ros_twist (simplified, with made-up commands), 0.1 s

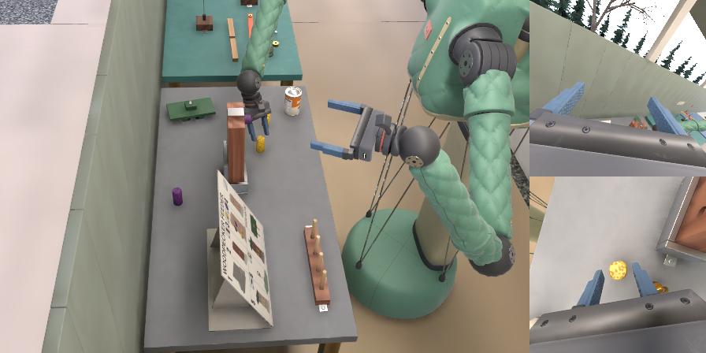R 691 -35 77, -21 33 -92, 85 53 0, 49. L 615 617 692, 89 -45 -7, -43 -88 22, 110. Camera 856 1574 1527, -8 -69 -72, -100 8 4

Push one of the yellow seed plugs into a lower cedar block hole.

right_twist: {linear: {x: -0.005, y: 0.010, z: -0.047}, angular: {x: 0.00, y: 0.00, z: 0.00}}
right_gripper: {position: 0.049}
left_twist: {linear: {x: 0.001, y: 0.000, z: 0.000}, angular: {x: 0.00, y: 0.00, z: 0.00}}
left_gripper: {position: 0.110}
